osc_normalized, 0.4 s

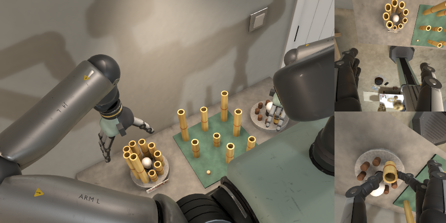R 463 -370 933, 0 1 -100, -54 84 0, 26, tips 0 -23 144, 23 82 144, 0 20 146, -23 82 144. L 438 283 1293, 0 0 -100, 0 -100 0, 126, tips 0 76 145, 23 -74 147, 0 -74 147, -23 -74 147. Base. Camera -39 272 1953, 60 -17 -78, -44 -89 -15

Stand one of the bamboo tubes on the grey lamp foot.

[0.003, 0.000, -0.055, 0.000, 0.000, 0.000, 0.83, 0.000, 0.000, 0.000, 0.000, 0.000, 0.000, 0.000, 0.000, 0.000, 0.000, 0.000, 0.000, 0.000, 0.000, 0.000, 0.000, 0.000, 0.000, -1.00, 0.000, 0.000, 0.000, 0.000, 0.000, 0.000, 0.000, 0.000, 0.000, 0.000, 0.000, 0.000, 0.000, 0.000, 0.000]
